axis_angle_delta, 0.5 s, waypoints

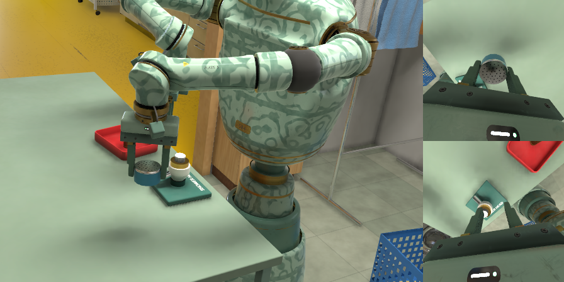R 440 9 161, 1 1 -100, -71 -71 -1, 46. L 614 171 149, -1 1 -100, 74 -68 -1, 55. Camera 1251 981 722, -64 -64 -43, -74 67 11

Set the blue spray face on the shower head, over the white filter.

right position: 0.2 -11.8 1.0; rotation: -0.68 0.73 0.07 0.4
left position: -8.9 -5.1 0.0; rotation: -0.65 0.76 0.01 0.2; gripper: 4.5
